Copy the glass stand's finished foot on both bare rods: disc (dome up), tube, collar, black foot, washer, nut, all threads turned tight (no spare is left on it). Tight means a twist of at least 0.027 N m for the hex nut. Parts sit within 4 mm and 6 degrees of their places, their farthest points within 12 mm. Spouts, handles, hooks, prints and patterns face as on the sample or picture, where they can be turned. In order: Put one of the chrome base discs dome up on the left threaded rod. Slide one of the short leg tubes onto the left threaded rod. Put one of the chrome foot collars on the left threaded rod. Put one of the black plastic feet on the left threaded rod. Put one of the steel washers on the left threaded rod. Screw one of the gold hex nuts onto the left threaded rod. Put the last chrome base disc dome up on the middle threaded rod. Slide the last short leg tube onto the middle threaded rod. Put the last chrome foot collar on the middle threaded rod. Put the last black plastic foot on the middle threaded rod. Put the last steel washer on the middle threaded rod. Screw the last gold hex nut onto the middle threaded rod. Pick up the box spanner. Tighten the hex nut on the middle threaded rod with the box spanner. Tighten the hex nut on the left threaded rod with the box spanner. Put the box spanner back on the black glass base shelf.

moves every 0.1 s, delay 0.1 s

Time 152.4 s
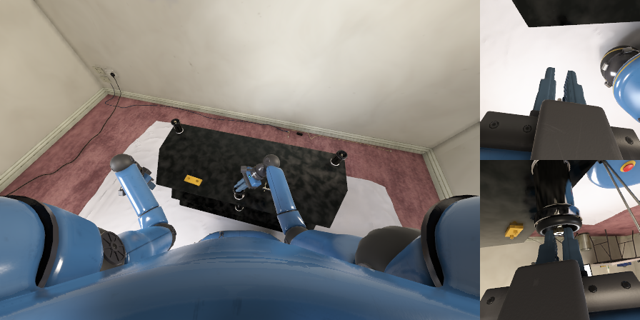C558 R496695325434571475536500407012e551652262 L388692326500600500589500454015e434650263 E500558

R499501501500501501500
R499501501500507501500
R499501502500514500500
R499501502500517500500
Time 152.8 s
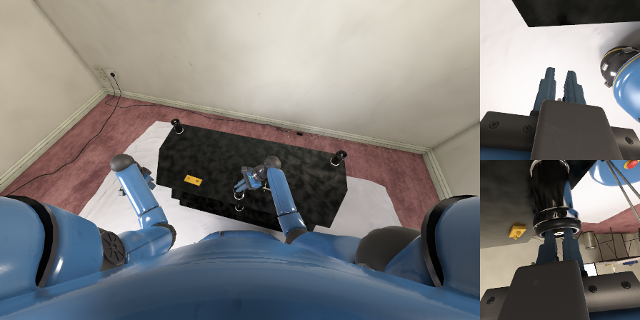C558 R496696325432570479529500404012e552652260 L388692326500600500589500454015e434650263 E500559

R499501502500518500500
R499501502500518500500
R500501502500517500500
R500501502500517500500
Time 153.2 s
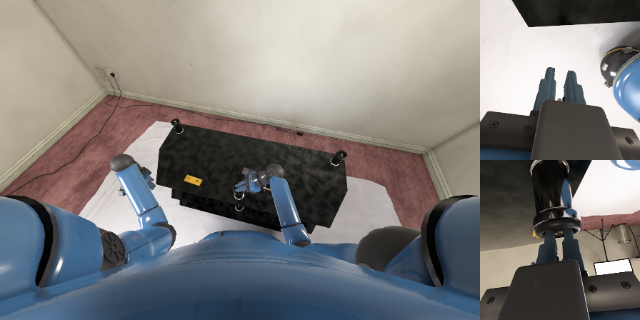C558 R496696326429571498503500400012e554653250 L388692326500600500589500454015e434650263 E500558

R500501502500518500500
R500501501500518500500
R500501501500517499500
R500501501500517499500
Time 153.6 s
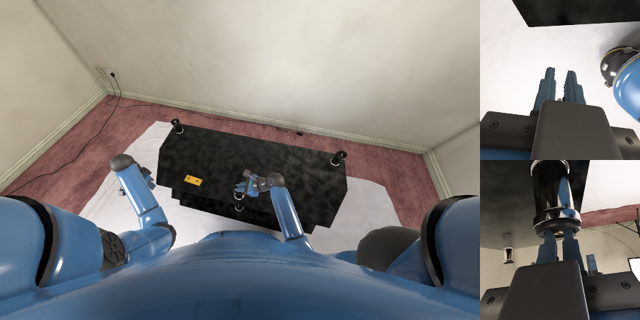C558 R496696326432571519473500404012e557653238 L388692326500600500589500454015e434650263 E500558

R500501501500517500500
R500501501500517500500
R500501501499517500500
R500501501499517500500
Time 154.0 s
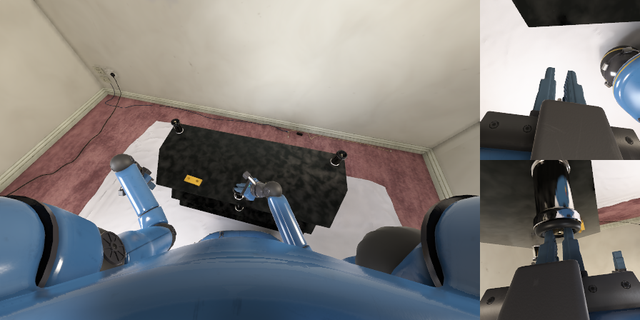C558 R497696327438571535451501413012e559652232 L388692326500600500589500454015e433650263 E500558

R500501501500518500500
R501501500500517500500
R500501500499516501500
R500501500499510501500
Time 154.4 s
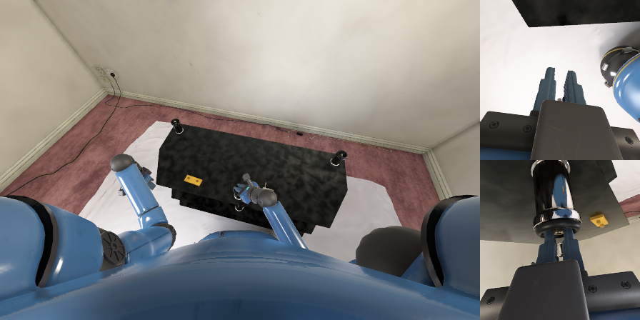C558 R497696328450571550430500428012e564651228 L388692326500600500589500454015e434650263 E500558

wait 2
R499499499
R499498499
R499497499
hold
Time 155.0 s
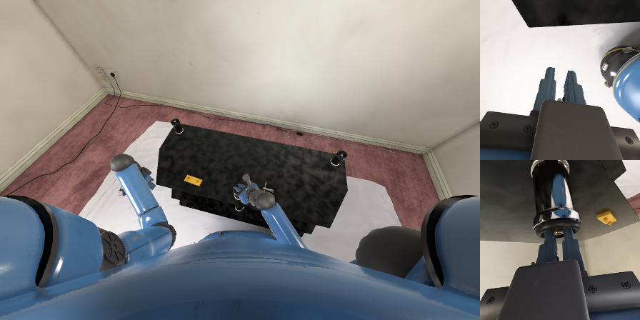C558 R497696327453571552426500433012e565651228 L388692326500600500589500454015e434650263 E500558

hold
R499498499
R499499499500500500510
R499500499500500500504
hold
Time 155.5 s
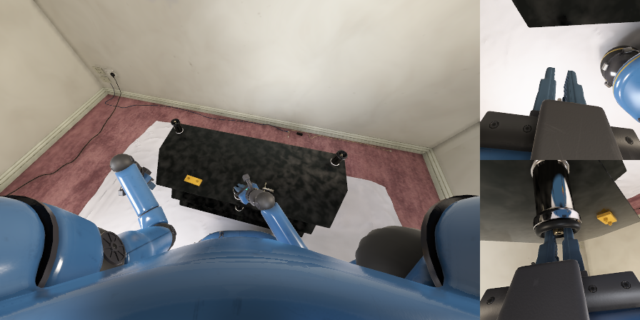C558 R497696327453571552426500433012e565651228 L388692326500600500589500454015e433650263 E500558

hold
hold
hold
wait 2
R501493500
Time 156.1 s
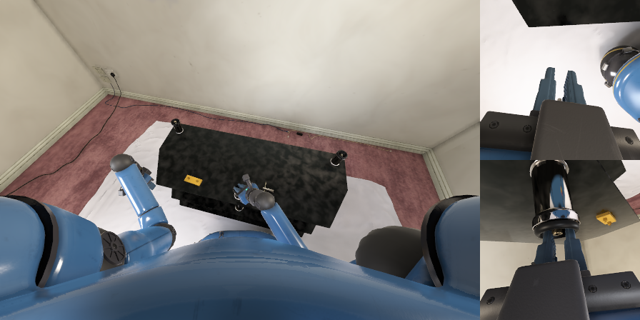C558 R497696327453571552426500433016e565651228 L388692326500600500589500454015e434650263 E500558

R504487501500499499500
R514488502498497496500
R523492503496496492538
R527498504495494489500
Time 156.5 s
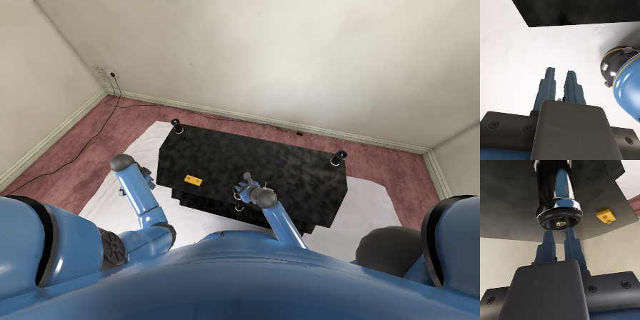C558 R500692328453573550427501431016e564651227 L388692326500600500589500454015e434650263 E500558

R529504503494493487500
R529508503494492486500
R529510503494491486500
R529511503493492487500
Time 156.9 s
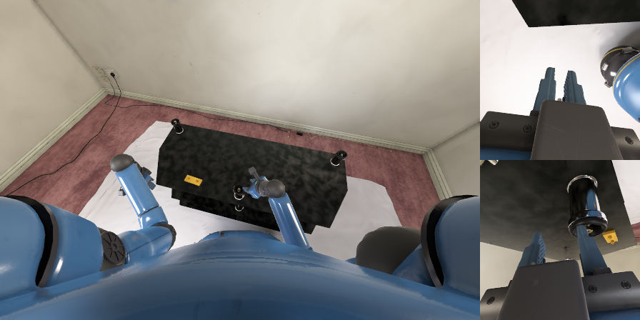C558 R514693330465586538438509422054e559652233 L388692326500600500589500454015e434650263 E500558

R528511502492492487500
R528510502492491488500
R528510503492491488500
R528511502492491488500
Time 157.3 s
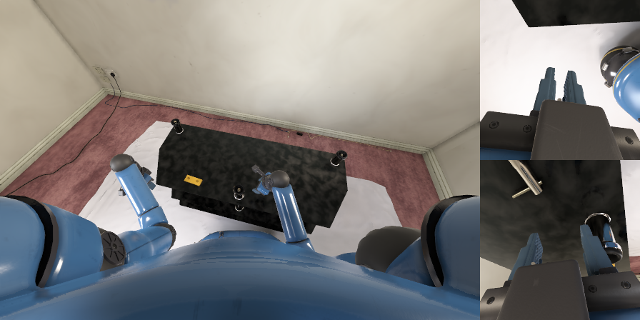C558 R525698330476594525449510415054e556653238 L388692326500600500589500454015e434650263 E500558

R528512502491491489500
R527513502491490489500
R524514502491490490500
R518515501492492491500
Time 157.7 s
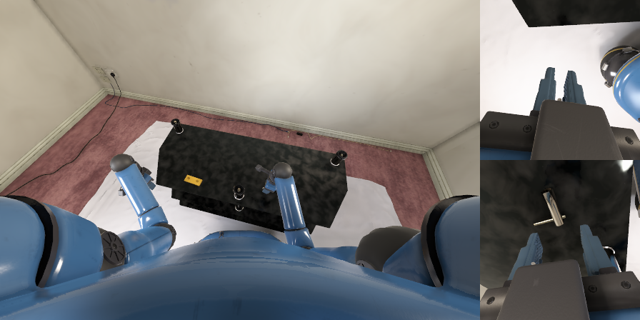C558 R539704332492599508466505406054e554653249 L388692326500600500589500454015e434650263 E500558

R511514500494494493500
R504508500497497496500
R501503500499499499500
hold
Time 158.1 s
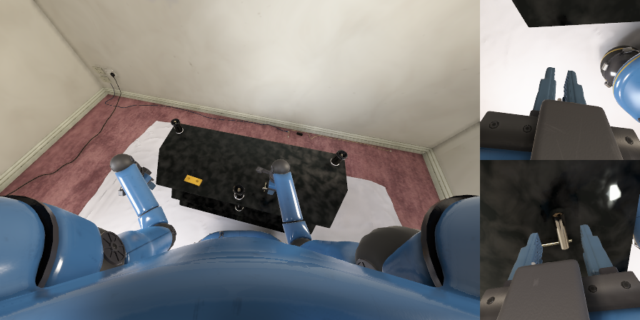C558 R543709332500600500473500404054e554653253 L388692326500600500589500454015e434650263 E500558

R500499500
R500500500500500500486
R500506499
R500512499
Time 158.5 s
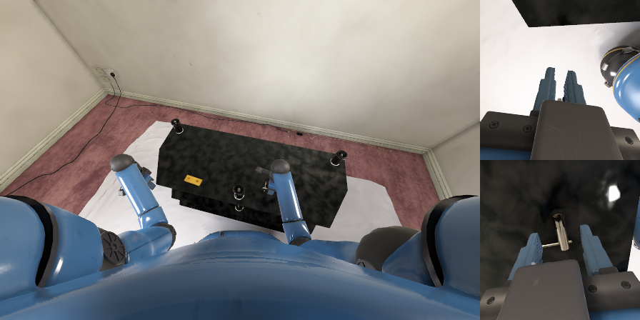C558 R543710332500600500474500404054e554653253 L388692326500600500589500454015e434650263 E500558

R500517499500499500500
R500519499
R500515500
R500510500
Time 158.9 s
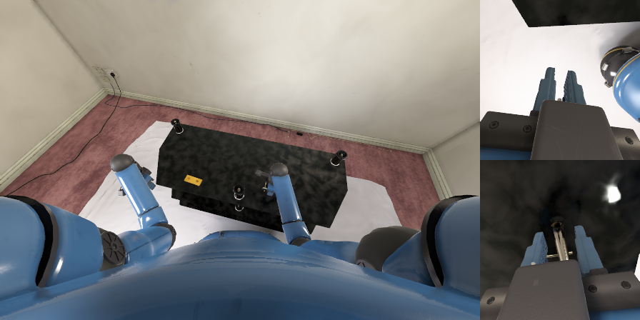C558 R543717331500600499474500403040e554653253 L388692326500600500589500454015e434650263 E500558

R500505500
hold
hold
R500499500500500500467
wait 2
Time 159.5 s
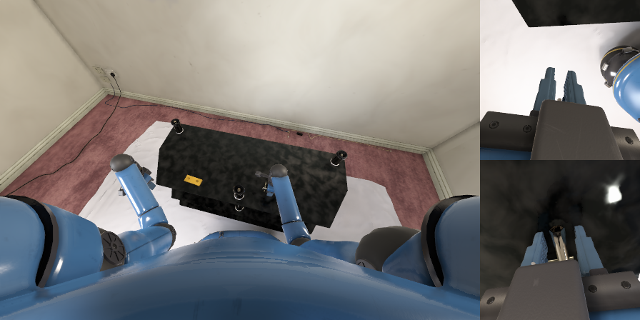C558 R543719331500600500474500403040e554653253 L388692326500600500589500454015e434650263 E500558

hold
hold
hold
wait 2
R499493500 L510500505500498498516
